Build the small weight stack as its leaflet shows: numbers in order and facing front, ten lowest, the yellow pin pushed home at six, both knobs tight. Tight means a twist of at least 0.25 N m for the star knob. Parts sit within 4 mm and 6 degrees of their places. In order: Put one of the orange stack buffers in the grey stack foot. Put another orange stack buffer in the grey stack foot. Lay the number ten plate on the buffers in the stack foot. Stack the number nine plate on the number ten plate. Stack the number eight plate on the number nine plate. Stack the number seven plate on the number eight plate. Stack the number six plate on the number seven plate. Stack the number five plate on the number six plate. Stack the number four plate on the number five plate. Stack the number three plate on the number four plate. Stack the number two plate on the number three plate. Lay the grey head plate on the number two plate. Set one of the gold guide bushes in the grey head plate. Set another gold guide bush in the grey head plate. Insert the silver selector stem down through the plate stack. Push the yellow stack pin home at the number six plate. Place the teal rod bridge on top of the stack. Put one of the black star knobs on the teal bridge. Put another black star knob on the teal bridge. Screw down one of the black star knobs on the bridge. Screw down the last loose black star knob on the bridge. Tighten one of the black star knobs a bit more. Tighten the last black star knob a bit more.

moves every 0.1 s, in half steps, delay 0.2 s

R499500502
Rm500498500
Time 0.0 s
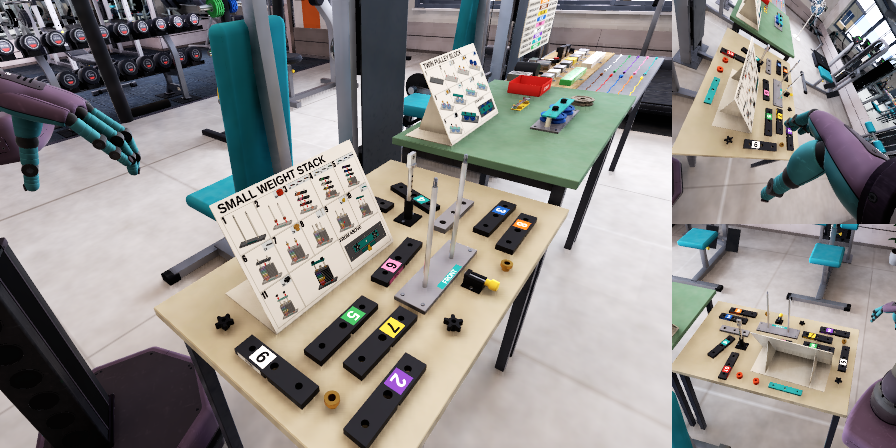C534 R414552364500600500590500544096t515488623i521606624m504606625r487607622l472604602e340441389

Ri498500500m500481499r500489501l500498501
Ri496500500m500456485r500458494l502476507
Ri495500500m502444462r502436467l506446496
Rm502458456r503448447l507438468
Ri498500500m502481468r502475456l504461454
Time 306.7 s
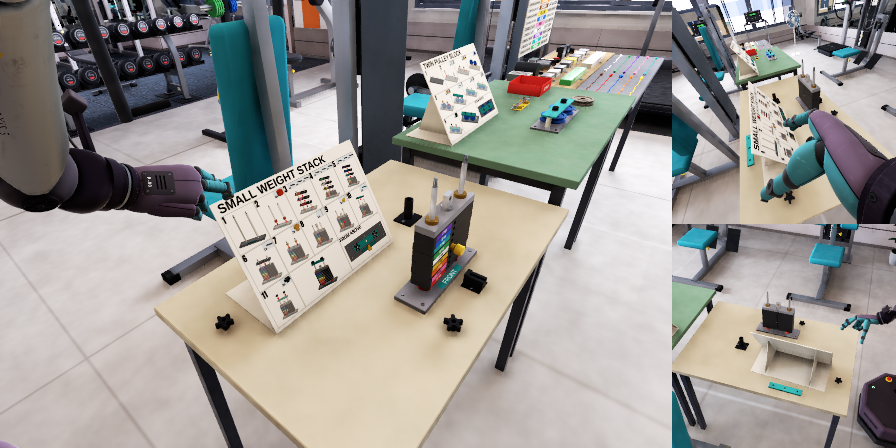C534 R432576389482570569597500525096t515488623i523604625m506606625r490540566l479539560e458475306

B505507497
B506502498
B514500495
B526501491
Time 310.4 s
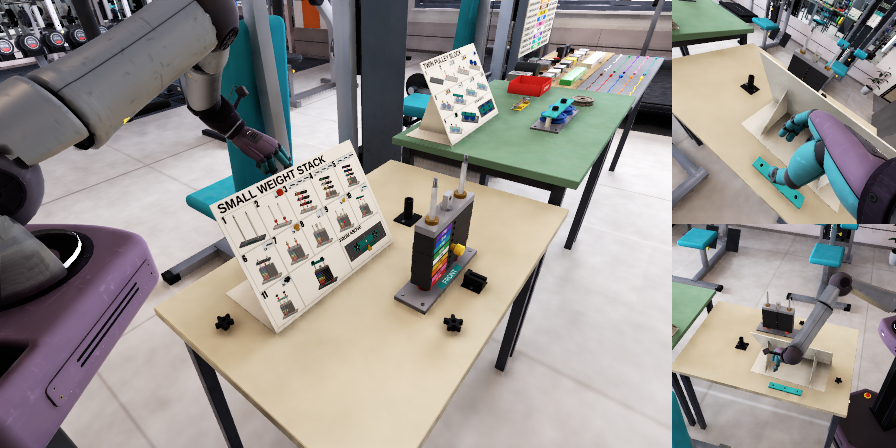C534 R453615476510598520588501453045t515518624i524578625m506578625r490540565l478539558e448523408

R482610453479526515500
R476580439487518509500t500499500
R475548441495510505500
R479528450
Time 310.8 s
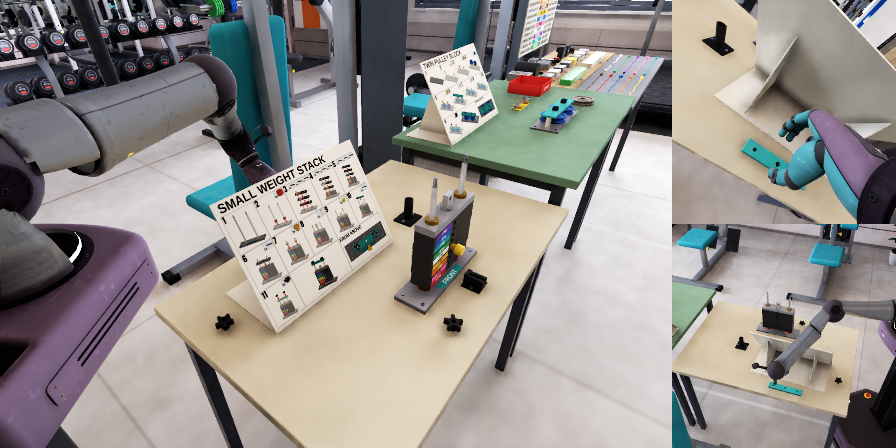C534 R451638471501600502577500436051t515514624i524580625m506580625r490540566l478539560e443542411

R488512470
R494504484
hold
hold
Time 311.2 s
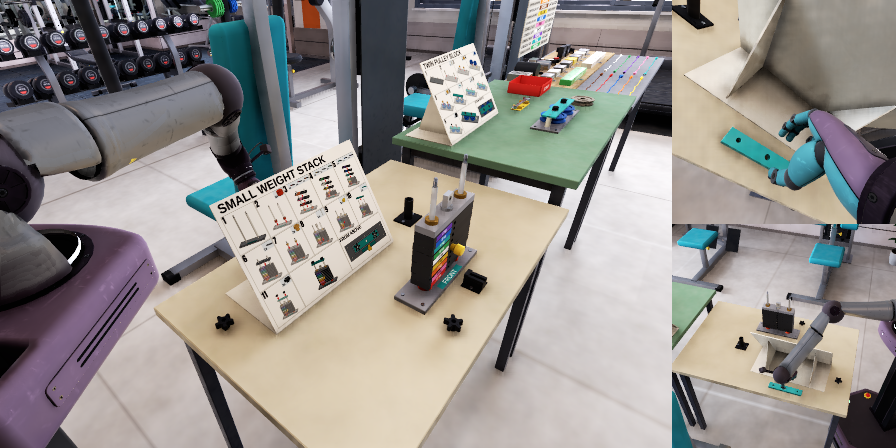C534 R447643464500600500575500434051t515514624i524580625m506580625r490540566l478539560e446542410

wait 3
R501508498t501504500i500498500m500498500
R502520501t501516498i499493499m500493499r500500498l501500498
R502540501t501506500i500497500m500498500r500500499l501500499
R502554501t501517497i499491499m500491498r500500498l501500498
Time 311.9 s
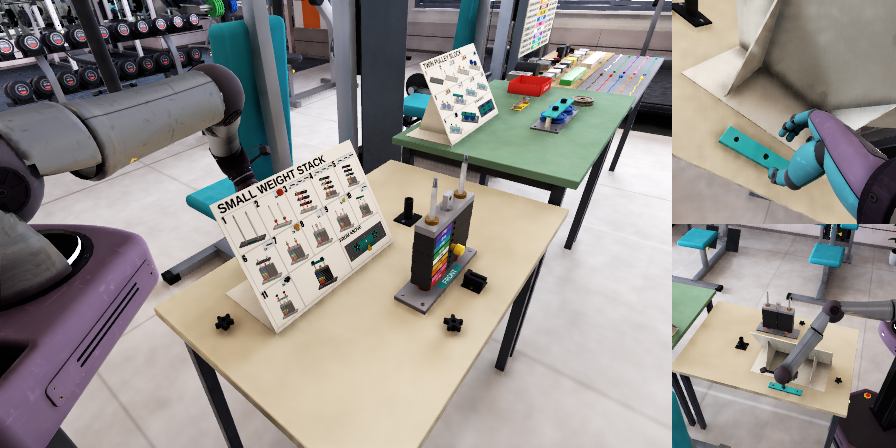C534 R447645463500600500575500434045t515518624i524578625m506578625r490540566l478539560e446543410

R501558498t499493501i500501501m500501501r500500501l500500501
R501552498500500500500t499493501
R501538498
R501524498m500501500
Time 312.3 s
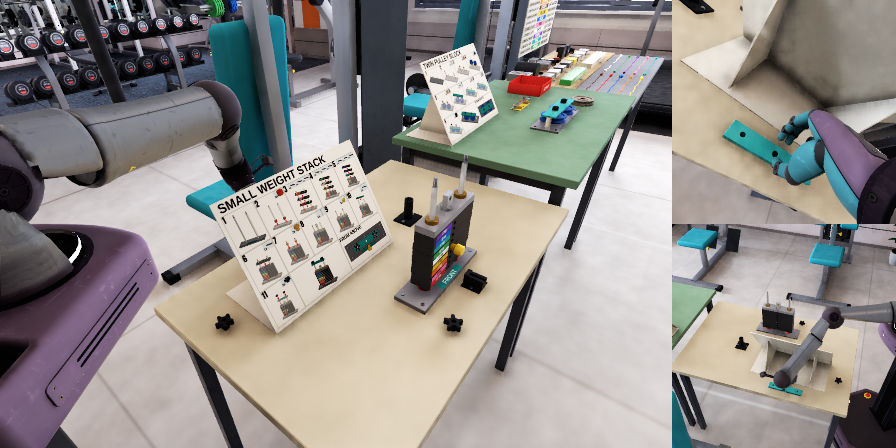C534 R448654464500600500575500434038t515522624i523575626m506575625r490540566l479539559e443551411

hold
hold
hold
Rt500506500i501494500m500495500
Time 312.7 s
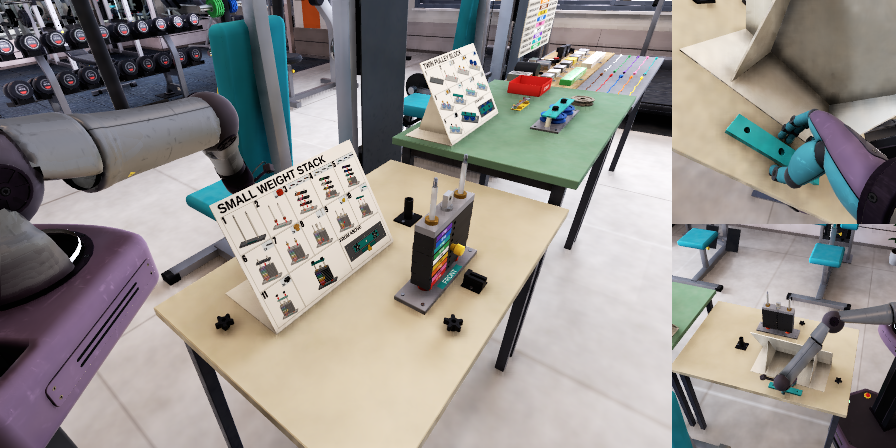C534 R448657464500600500575500434043t515518625i523576626m506576625r490540566l479539560e441553411

hold
Rt500506500i500494500m500495500
Rt500506500i500493500m500495500
Ri500493500m500495500
Rt500506499i500498499m500495500
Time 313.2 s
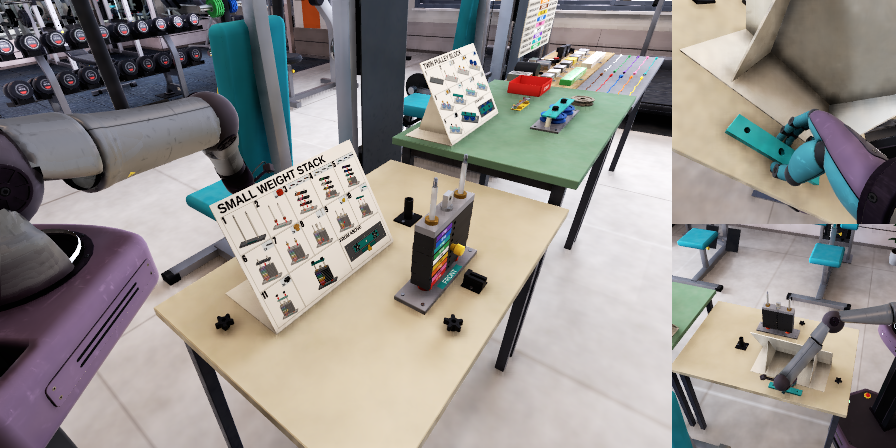C534 R448657464500600500575500434032t515523625i524569626m506570625r490540566l479539560e441553411

Rt501508498i499494498m500497499
Rt502524492i498487496m500490496r500500497l500500498
Rt504538484i497479493m499483492
Rt505541481i497477492m499481491r500500497l501500497
R501498498t505540482i497477492r500500497
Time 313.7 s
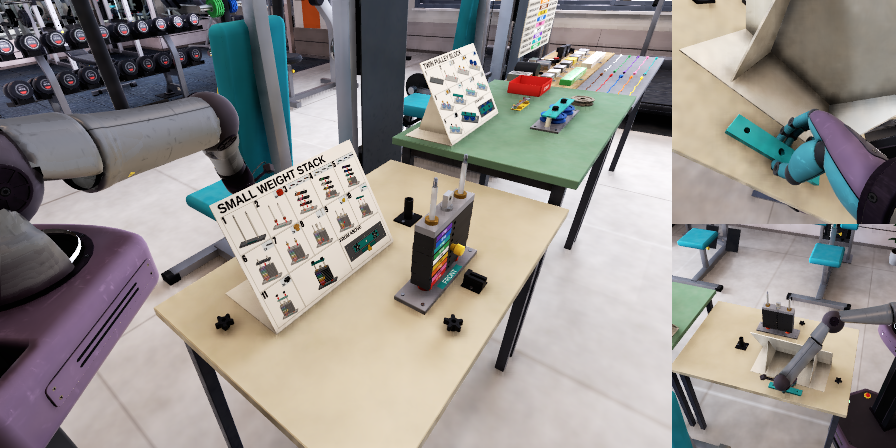C534 R448657464500600500575500434026t515526624i524567626m507568625r490540564l478539558e441553411

R501496498r500500497l501501498
R501488498r500500497l501500498
R501478498r500500497l500500498
R501466498
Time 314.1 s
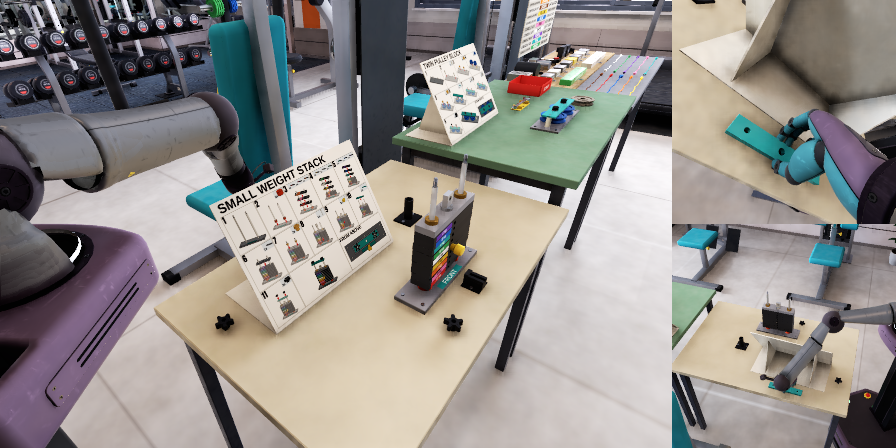C534 R448657464500600500575500434026t515527624i524567626m507568625r490540561l479540556e441553411

R501456498r500501497l500500498
R501454498
R500460500l500501498
R500472500
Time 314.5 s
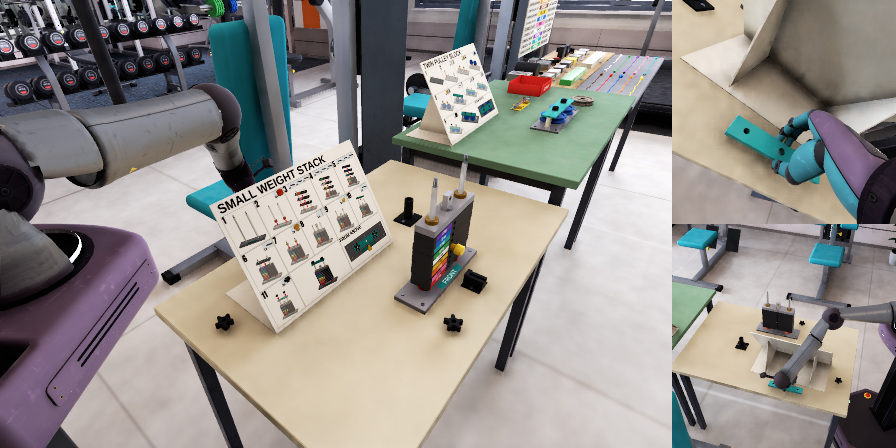C534 R448651464500600500575500434026t514527624i524567626m507568625r490541558l479540553e444548411

Rr499501499
hold
Rr500501499l500501499
hold
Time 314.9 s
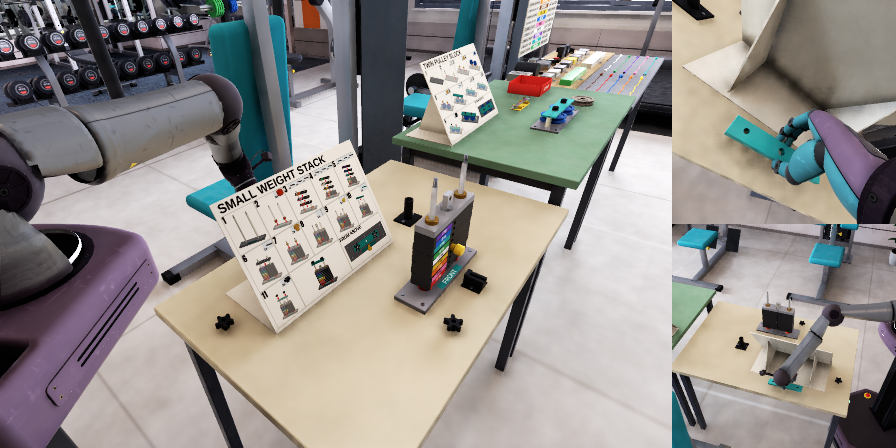C534 R448648464500600500575500434026t514527624i524567626m507568625r490542556l478541552e444546410

hold
Rr500501499
R499496496
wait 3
R501482498
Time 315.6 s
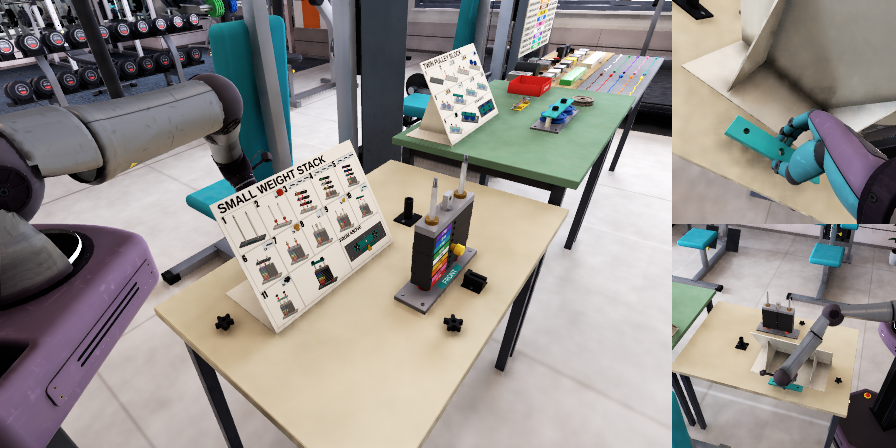C534 R448648464500600500575500434026t514527624i524567626m507568625r490543556l478542551e445546410

R501464498
R501432498
R501402498
R499372498t507540482
R501352496
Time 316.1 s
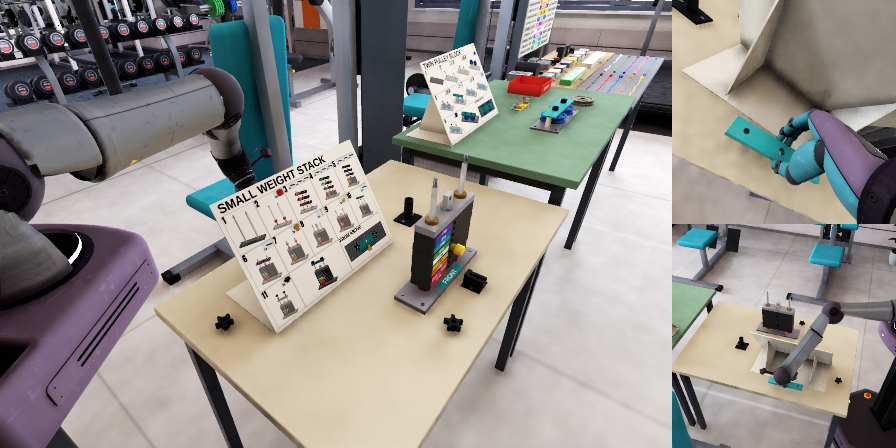C534 R448642464500600500575500434026t514527624i524567626m507568625r490543556l478542551e447539410

R499342496
R499338496
R499338496
R501338496
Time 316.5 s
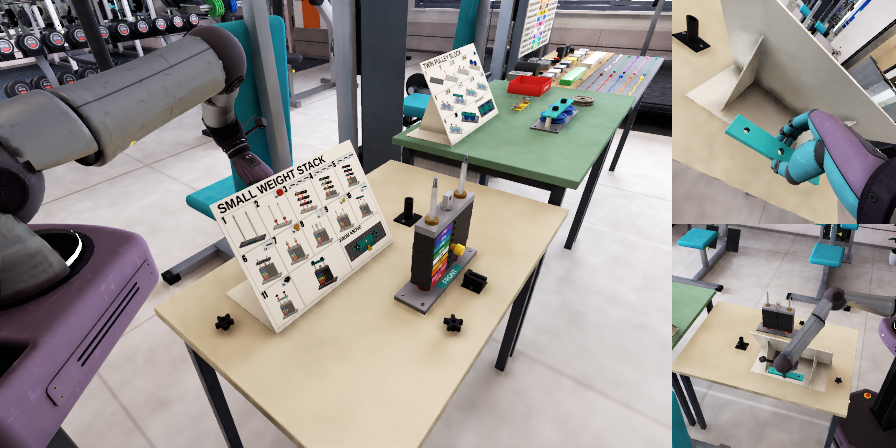C534 R448618463500600500575500434026t515527624i524567626m507567625r490543556l478542551e451522406

R505344495
R515352492
R538378484e500424463
R565406475e512436458
